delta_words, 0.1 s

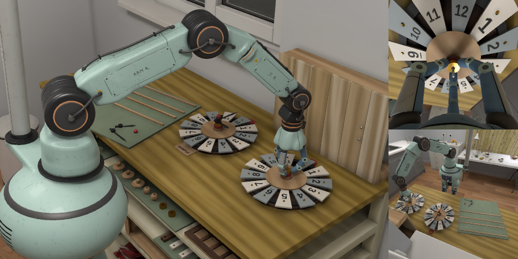R 284 916 1297, 0 100 0, 46 0 -89, 21, tips 0 -19 146, 16 9 146, -16 10 146. Base. Camera 974, 0 51 86, 100 0 0

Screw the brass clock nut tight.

R down 1 cw 28 close 15t500505498i492497497m507494497 B500500500
